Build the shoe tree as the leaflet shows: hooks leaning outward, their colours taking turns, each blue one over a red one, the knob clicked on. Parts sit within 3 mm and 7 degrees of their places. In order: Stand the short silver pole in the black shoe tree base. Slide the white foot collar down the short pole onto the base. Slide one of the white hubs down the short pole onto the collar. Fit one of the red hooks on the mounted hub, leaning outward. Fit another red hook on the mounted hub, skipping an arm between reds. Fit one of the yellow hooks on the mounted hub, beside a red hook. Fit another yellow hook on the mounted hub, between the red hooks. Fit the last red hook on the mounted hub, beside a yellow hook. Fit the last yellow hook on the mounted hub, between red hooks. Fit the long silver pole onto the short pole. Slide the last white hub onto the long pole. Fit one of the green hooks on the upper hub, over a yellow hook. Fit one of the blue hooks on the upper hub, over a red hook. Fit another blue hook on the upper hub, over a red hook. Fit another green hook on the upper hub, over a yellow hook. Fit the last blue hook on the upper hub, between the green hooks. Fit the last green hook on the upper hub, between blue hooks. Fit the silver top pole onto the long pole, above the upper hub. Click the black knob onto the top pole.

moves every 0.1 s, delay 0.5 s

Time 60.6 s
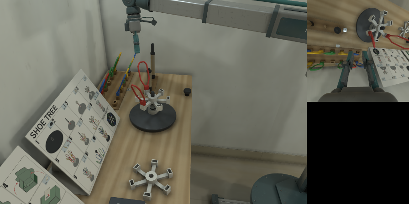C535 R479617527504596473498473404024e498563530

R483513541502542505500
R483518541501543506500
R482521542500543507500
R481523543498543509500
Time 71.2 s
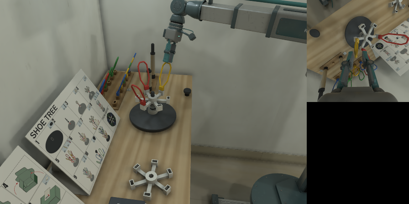C535 R517618504478593470445463425024e551567508

R462511559495527498500
R462514559495530498500
R462517558494532498500
R463520555493532498500
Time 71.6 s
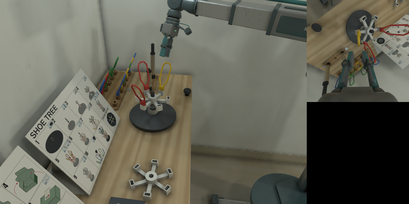C535 R511618516476592470439462431024e546566519

R464524553493531499500
R464526552492531499500
R464528553492529500500
R464529552492526500500
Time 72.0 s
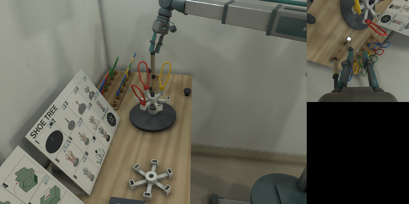C535 R499622535470591473419460456024e536570536

R466528545494521500500
R472525534496516500500
R480522521498510500500
R487517510
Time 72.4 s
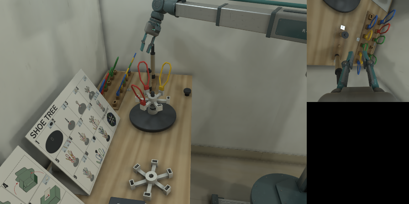C535 R485631555461589477409459495024e528578550

R493511503
hold
hold
hold
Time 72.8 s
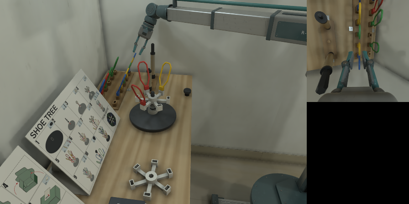C535 R477639565458588480409460512024e520586561

R500500500
hold
R499501500
R498503500499500500500
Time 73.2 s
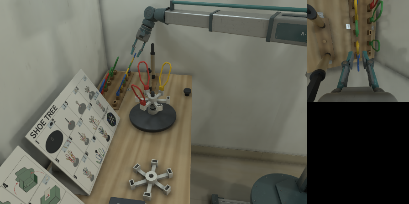C535 R475641566458588480410459513024e519589562

R497506499
R495510498
R493514497
R492516496
R492516496
R494513497
R496509498
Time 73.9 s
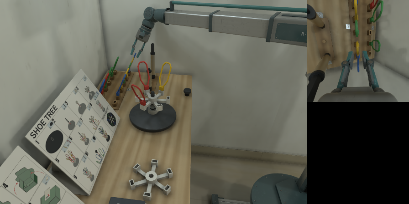C535 R474643566458588480410460514024e518590562

hold
R499502499
hold
R499500499500500500476
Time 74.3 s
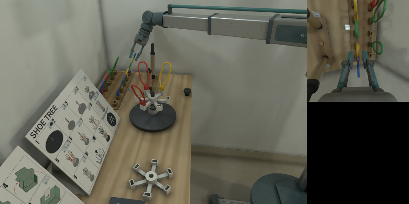C535 R472648564458588480410460514024e515595561

hold
R500500500
hold
hold
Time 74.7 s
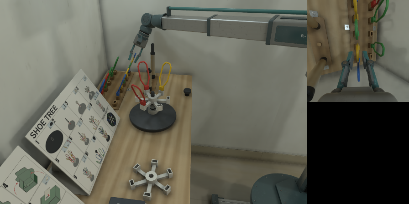C535 R471649564457588480410460514024e515596561

hold
hold
hold
R500498500
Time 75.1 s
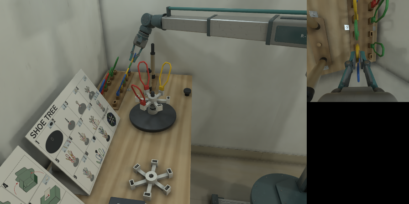C535 R471649564457588480410460514006e515596560

R500494500
R500488500
R500481500501499500500
R500474500503496500500
R500466499506491499500
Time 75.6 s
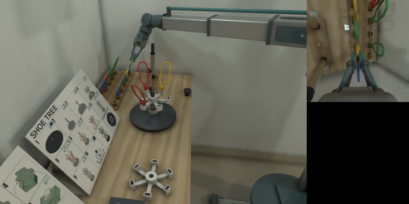C535 R471649564457588480410459514005e515596561

R499456495511481498500
R499448489516472497500
R497447481519465497500
R497452474520462496500
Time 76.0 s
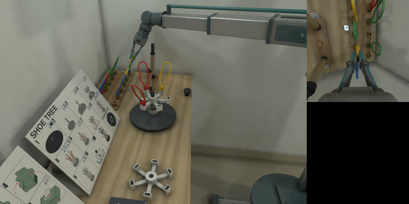C535 R471644564458588480409459512005e515591560

R496461467519459495500
R494468462518458494500
R494475460517457493500
R494479459515457492500
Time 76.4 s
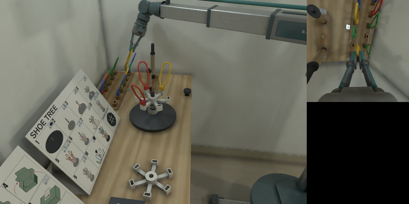C535 R471629561465592483409462482005e511575556

R494482460514457491500
R494482461513457491500
R495483462511456490500
R495484461509456489500
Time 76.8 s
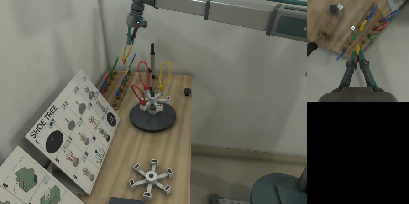C535 R469617550477597490427476436005e503563542

R496485462508456488500
R496486461507456488500
R498488460505456487500
R499490459504456487500
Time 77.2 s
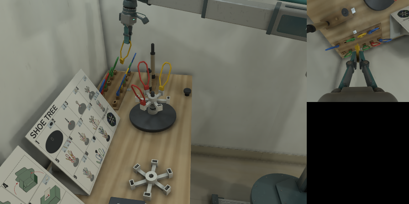C535 R467611537490599497466494406005e495556527

R500494458502457486500
R501498457501457485500
R502502456499457483500
R503506454498457483500
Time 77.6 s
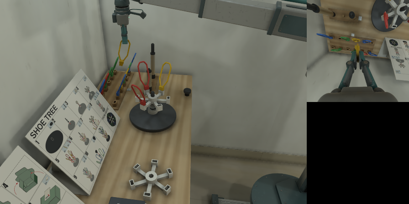C535 R466606522505600505521504402005e487552512

R505510452496457482500
R507514450495458482500
R508519447494459481500
R508523446493461481500
